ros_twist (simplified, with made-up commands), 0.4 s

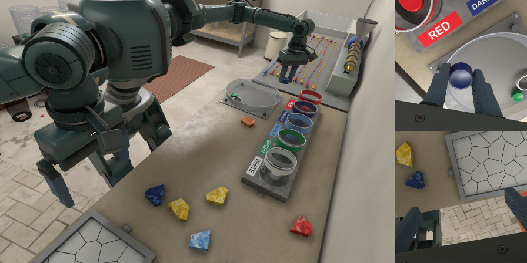R 305 -373 257, 0 0 -100, 1 -100 0, 110. L 431 471 136, 0 -1 -100, -70 -71 1, 29. Base. Camera 571 -520 585, -37 68 -64, 85 53 7

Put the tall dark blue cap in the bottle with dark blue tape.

right_twist: {linear: {x: 0.000, y: 0.000, z: 0.000}, angular: {x: 0.00, y: 0.00, z: 0.00}}
right_gripper: {position: 0.110}
left_twist: {linear: {x: 0.183, y: -0.141, z: 0.029}, angular: {x: 0.00, y: -0.01, z: 0.29}}
left_gripper: {position: 0.027}
cmd_vel: {linear: {x: 0.000, y: 0.000}, angular: {z: 0.000}}
